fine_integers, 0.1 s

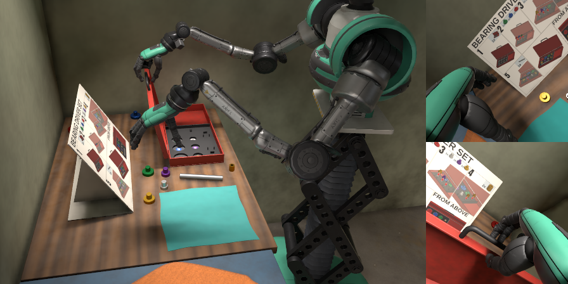R 666 -213 261, 17 4 -98, 95 25 17, 26, tips 15 26 124, 24 68 125, 6 67 125, -10 40 66, -22 39 60. L 545 244 260, 0 0 -100, -100 0 0, 96, tips 15 12 123, 21 -106 124, 4 -106 125, -13 -107 122, -28 -104 102. Base. Camera 359 1146 810, 3 -86 -51, -100 -6 3
66629,-21331,26103,18549,23914,2062,2602,1517,2646,12446,2355,6773,12520,595,6724,12487,-975,3970,6604,-2164,3915,5960,54514,24418,26028,22214,-22210,-1,9600,1502,1198,12309,2112,-10566,12424,402,-10619,12530,-1256,-10691,12154,-2815,-10436,10223,0,0,0

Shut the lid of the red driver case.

66459,-21323,26161,18562,23915,2125,1888,1517,3043,12446,2355,6376,12520,595,6328,12487,-979,3972,6590,-2147,3918,5956,54519,24413,26021,22215,-22208,5,9600,1499,1197,12309,2112,-10565,12424,402,-10619,12530,-1257,-10691,12154,-2816,-10436,10223,4,21,-2
